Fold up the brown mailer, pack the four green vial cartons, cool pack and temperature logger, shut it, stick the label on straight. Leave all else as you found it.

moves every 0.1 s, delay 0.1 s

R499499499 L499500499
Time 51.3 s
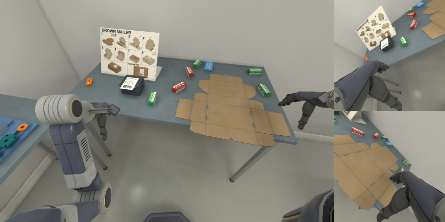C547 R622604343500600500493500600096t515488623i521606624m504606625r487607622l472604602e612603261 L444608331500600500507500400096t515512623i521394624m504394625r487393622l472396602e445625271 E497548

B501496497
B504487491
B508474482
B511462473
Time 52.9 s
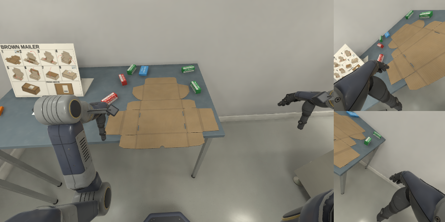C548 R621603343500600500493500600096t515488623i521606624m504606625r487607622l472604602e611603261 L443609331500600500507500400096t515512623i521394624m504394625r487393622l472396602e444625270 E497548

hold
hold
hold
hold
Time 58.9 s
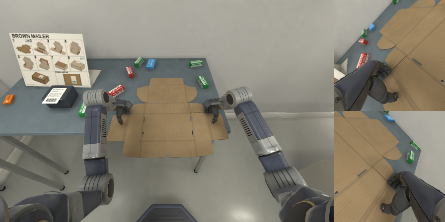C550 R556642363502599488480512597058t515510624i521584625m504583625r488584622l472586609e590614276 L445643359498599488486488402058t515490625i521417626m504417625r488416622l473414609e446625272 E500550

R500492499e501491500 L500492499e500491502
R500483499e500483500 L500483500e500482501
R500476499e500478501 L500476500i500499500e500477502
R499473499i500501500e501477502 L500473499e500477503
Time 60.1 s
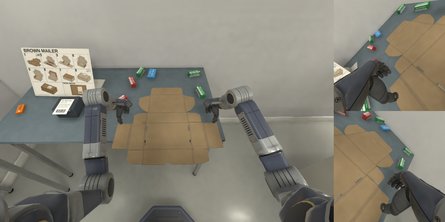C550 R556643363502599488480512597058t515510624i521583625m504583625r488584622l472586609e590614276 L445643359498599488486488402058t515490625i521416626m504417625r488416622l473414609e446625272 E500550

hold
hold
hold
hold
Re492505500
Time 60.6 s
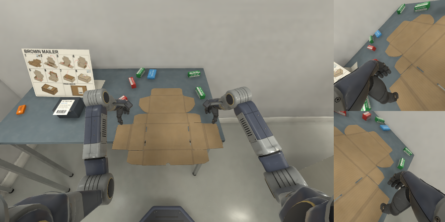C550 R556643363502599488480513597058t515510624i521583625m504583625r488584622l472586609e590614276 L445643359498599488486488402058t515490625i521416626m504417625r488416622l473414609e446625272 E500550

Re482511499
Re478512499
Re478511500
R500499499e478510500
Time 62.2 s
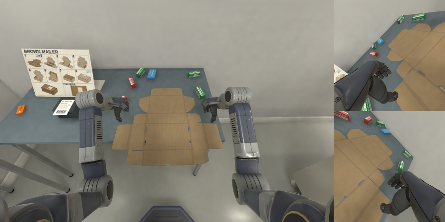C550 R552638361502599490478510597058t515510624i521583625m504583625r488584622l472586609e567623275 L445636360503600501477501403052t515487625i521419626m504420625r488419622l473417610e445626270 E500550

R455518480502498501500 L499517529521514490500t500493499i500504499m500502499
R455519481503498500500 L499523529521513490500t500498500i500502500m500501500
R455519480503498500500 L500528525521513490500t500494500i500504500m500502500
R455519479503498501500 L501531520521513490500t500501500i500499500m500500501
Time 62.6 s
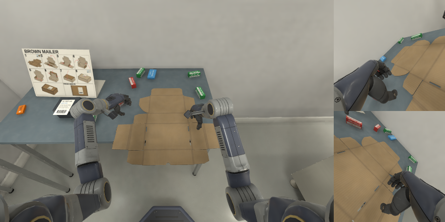C550 R533644353502600494475506597058t515510624i521583625m504583625r488584622l472586609e562628266 L446641373521594529460535415044t515482624i521423625m504423625r488422622l473420610e444627268 E500550

R457519480503498501500 L502534513520513490500i500499500
R460520482503498501500 L504535507519512490500m500499500
R469530486502498501500 L504523503513507494500
R481539490502498501500 L502507500506502498500
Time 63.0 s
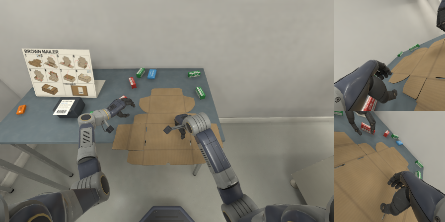C550 R513654344501600499472501596058t515510624i521583625m504583625r488584622l472586609e558631256 L448657380543576550453565441045t515483624i521423625m504423626r488422622l473420610e442624273 E500550

R491531494 L501499499
R498516497502500501500
R501506497507500500500
R501502496512500500500
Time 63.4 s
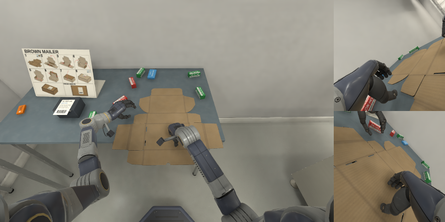C550 R509665342500600501471499596058t515510624i521583625m504583625r488584622l472586609e558631252 L448657381543574552453567443046t515483624i521423625m504423625r488422622l473420610e441624273 E500550

R501500495515500500500
R501501495516500500500
R501502496516500501500
R501502496515500501500 L502500500
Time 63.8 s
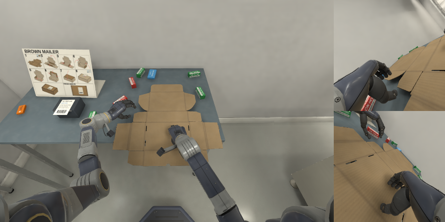C550 R509665341500598521471480593058t515510624i521583625m504583625r488584622l472586609e558632240 L448657381543574551453567443046t515483624i521423625m504423625r488422622l473420610e442624274 E500550

R501501497509500500500 L511504502
R501501499504500500500 L521508504
L524507504
R502501500499500500500 L521502503
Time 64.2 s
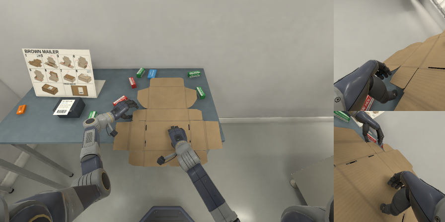C550 R509665341499594535471466590059t515510624i521583625m504583625r488584622l472586609e557631232 L452659382543574551453567443046t515483624i521423625m504423625r488422622l473420610e443624274 E500550

R502500502493501500500t500501501 L514500500
R501499504487501500500 L507501497
R500499504484500500500 L504497496499500501500
R500500503484499500500 L503490496497500503500
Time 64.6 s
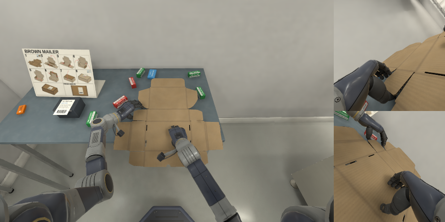C550 R509666341499597525472476593059t515510625i521583625m504583625r488584622l472586609e557632237 L458660383543574551453567443046t515483624i521423625m504423625r488422622l473420610e445624273 E500550

R500501502485499500500i500498500 L504485496495500504500
R500502501488500499500t501507499i500496500m500498500 L506483495494500506500t501500501
R500502500493500500500t501513499i500492500m500497500 L512481494492500508500
R500502499497500500500t501514499m500496500 L519479493489500509500
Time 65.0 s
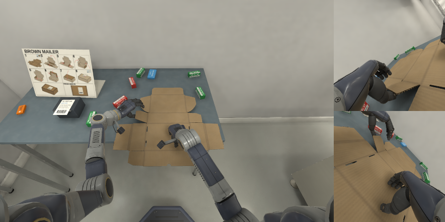C550 R509666342500600503471497596058t515510625i521583625m504583625r488584622l472586609e558632250 L460655381538580546449560439046t515484624i521423625m504423625r488422622l473420610e446626270 E500550

Rt500507499i500496500m500499500 L526481495488500510500
Rt500499500i500499500 L532486498488500511500
Rt500494500i500501500m500502500 L536496504488500510500
Rt500493500i500502500 L538505510489500509500
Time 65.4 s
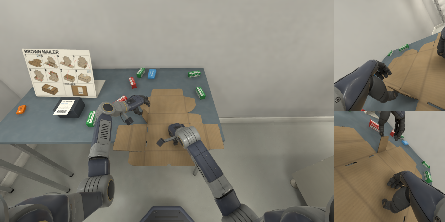C550 R509666342500600501471499596043t516522624i521579625m504581625r488584622l472586609e558631252 L472648379524593529440537429047t515485625i521423625m504423625r488422622l473420610e448624274 E500550

R501502499t500493500i500503500 L535515512491500508500t501498499
Rt500494500m500501500 L529522511493500506500
L522526508495500505500
Rt500496500i500503500 L515526505497500504500
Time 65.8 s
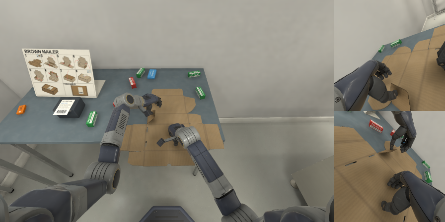C550 R509666342500600501470499596051t516515624i521579625m504582625r488584622l472586609e558631252 L485656384514598515437521425046t515484624i521423625m504423625r488422622l473420610e451619283 E500550

L508520503t500499500
L502508501500499500500
L496485497
Ri500503500 L490464494t499499500
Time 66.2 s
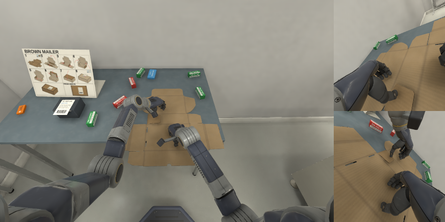C550 R509666342500600501470499596053t516513624i521580625m504583625r488584622l472586609e558631252 L488663386511598513437517424046t516484624i521423625m504423625r488422622l473420610e452618285 E500550

Rt500498501 L481453493
L475456494
L482472496t500501500
L493489498
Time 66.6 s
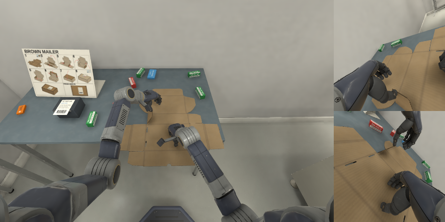C550 R509666342500600500471500596055t516513624i521582625m504582625r488584622l472586609e558631252 L480644383511598514437518424045t515483624i521423625m504423625r488422622l473420610e449618284 E500550

hold
hold
hold
hold
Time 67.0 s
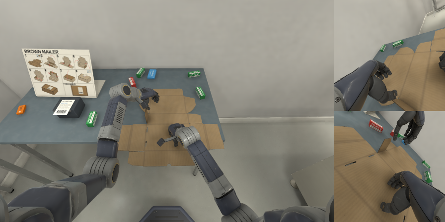C550 R509666342500600500471500596055t516513624i521582625m504582625r488584622l472586609e558631252 L479643383511598514437518424046t515483624i521423625m504423625r488422622l473420610e449618284 E500550

L500498499
hold
hold
hold
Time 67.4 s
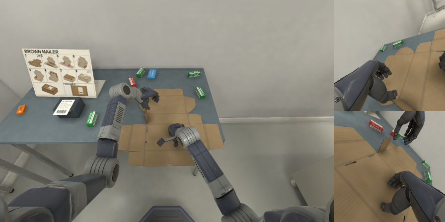C550 R509666342500600500471500596055t516513624i521582625m504582625r488584622l472586609e558631252 L479643383511598514437518424046t515483624i521423625m504423625r488422622l473420610e449618284 E500550

R505482501506497503500t500506499i500493500m500494500r500494500l500494500 L503487491499496501500t500506500i500494500m500494500r500494500l500495500
R511464505511493506500t500517498i500488500m500491500 L507478481497492502500
R524466515513492507500t501529494i500482498m500489499r500495500 L512489470496490502500t500505500l500495500
R535480524512491507500t502527493i500485497m500492498 L514508462496490502500
